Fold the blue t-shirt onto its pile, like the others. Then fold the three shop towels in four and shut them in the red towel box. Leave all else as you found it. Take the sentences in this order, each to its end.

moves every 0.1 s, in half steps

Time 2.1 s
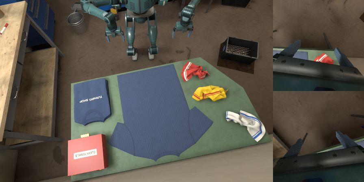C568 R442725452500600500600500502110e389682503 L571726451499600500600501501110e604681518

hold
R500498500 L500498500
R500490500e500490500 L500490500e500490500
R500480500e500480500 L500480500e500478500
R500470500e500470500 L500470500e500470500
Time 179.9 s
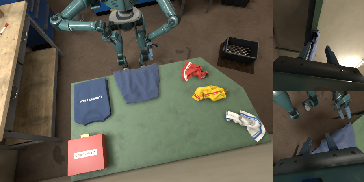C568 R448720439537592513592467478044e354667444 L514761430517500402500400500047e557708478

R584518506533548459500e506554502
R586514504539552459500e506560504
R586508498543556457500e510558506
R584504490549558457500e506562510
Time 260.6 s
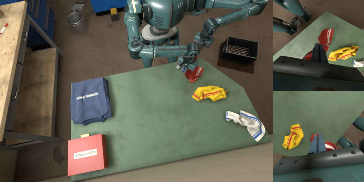C568 R562712367501600500422501562003e487661374 L593713406500600500578500438003e661655436

R445424467500524502500 L497424460500524500500
R443428465500524500500 L491426452500524500500
R437428463500524500500e452460505 L483428440500524500500
R433430459502526502500e450460509 L474430431500524498500
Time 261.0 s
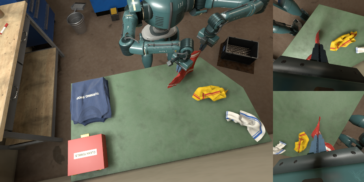C568 R547693358500600500436500577003e476653375 L590694393500600500563500423003e656648430

R433432457502526500500 L470434425500524498500
R433440455500524500500 L468440419500526500500
R433448453500524502500 L466448415500526500500e443472447
R437458453500524502500e466466513 L466458415500524500500e439474451
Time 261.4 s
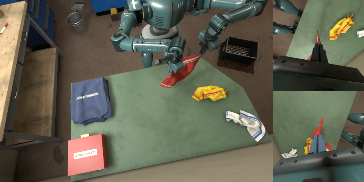C568 R532680348500600500452500588003e467647377 L583681375500600501547501412003e644642418

R439470451500524500500e468468515 L468470415498522500500
R443478449500522500500e478482510 L468478415498520500500
R447482447500518502500 L468482413500518500500
R449486445498518502500 L466486409500518500500
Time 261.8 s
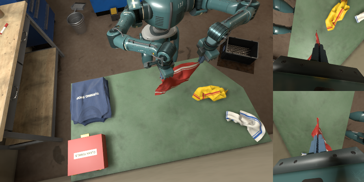C568 R520675337500600500467500594003e462642379 L575676356500600501533501406003e629639408

R451490445498518500500 L466488407498518500500
R453492445500516500500 L466492409498516500500
R457494445500516502500 L468494413498516500500
R467496453500514502500 L474498427498514500500
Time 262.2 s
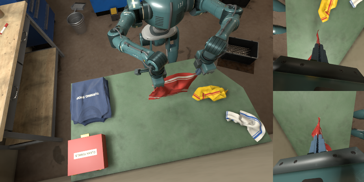C568 R510673325500600500479500598003e463642379 L568674337500600501520501402003e608639400

R475498465500510500500 L479500442498510500500
R488500480500506500500 L489500464
hold
R500500500 L504502496498500498500
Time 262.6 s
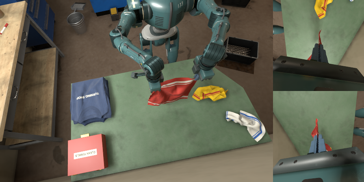C568 R508673321500600501483499599003e466642379 L566674331500600501517501402003e593640398

R500500502498500500500
R500500500 L498500500498500500500
L498500500
hold
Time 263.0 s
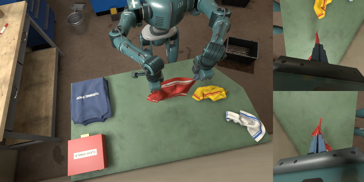C568 R508673321500600500483500599003e465642379 L566674331500600500517500401003e594640398

hold
hold
hold
hold
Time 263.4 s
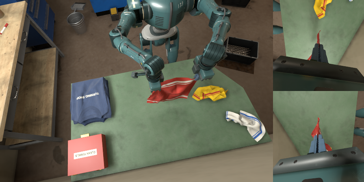C568 R508673321500600500483500599003e465642379 L566674331500600500517500401003e594640398

hold
hold
hold
hold
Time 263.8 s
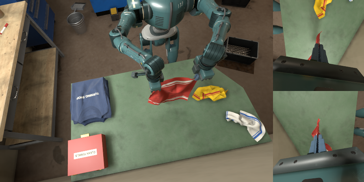C568 R508673321500600500483500599003e465642379 L566674331500600500517500402003e594640398

hold
hold
hold
hold
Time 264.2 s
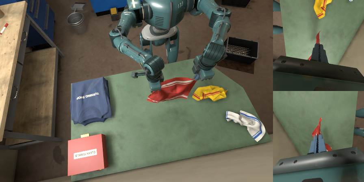C568 R508673321500600500483500599003e465642379 L566674331500600500517500402003e594640398

hold
hold
hold
hold
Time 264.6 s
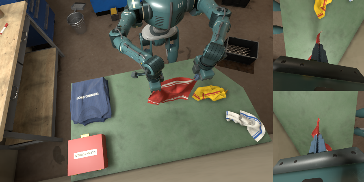C568 R508673321500600500483500599003e465642379 L566674331500600500517500402003e594640398

hold
hold
hold
hold
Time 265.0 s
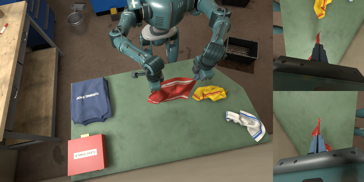C568 R508673321500600500483500599003e465642379 L566674331500600500517500402003e594640398

hold
hold
hold
hold
R498512486496500500500 L508512486496500498500
